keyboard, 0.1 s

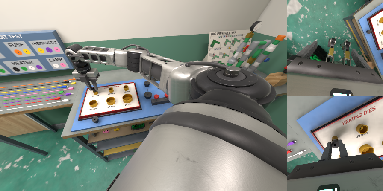R -301 382 432, 0 100 0, 100 0 1, 22. L -338 157 2, 0 100 0, 60 0 80, 110. Base. Head -53 46. Camera 1215, 0 72 70, 100 0 0

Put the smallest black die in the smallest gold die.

R> f3 x22
